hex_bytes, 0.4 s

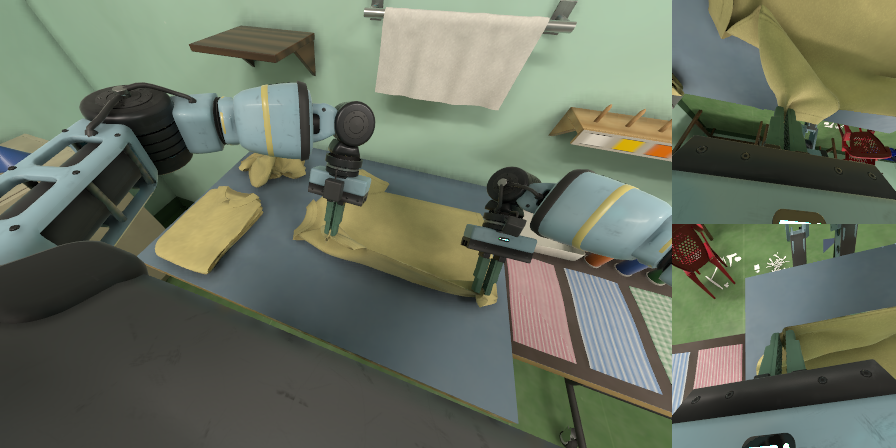R 301 444 185, -22 70 -68, -95 0 31, 8. L -9 382 290, -17 88 -43, 93 0 -37, 3. Base. Head 20 52. Camera 514, 0 78 62, 100 0 0

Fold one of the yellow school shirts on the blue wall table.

85E80D880800800800F046807E48C8790826713FB0800800800800800
